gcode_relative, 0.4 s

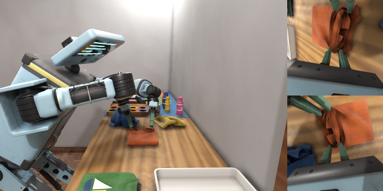R 427 89 55, 31 -17 -93, -1 -98 18, 24. L 544 99 51, -8 -57 -82, 0 82 -57, 24. Base. Camera 451 -939 455, 4 97 -22, 100 -4 2

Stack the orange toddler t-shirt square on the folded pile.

T1 G91 G1 X-1.6 Y4.4 Z25.6 A3.3 B0.1 C0.0 S24.0
T2 G91 G1 X3.9 Y5.8 Z25.6 A7.3 B-0.2 C0.1 S23.7
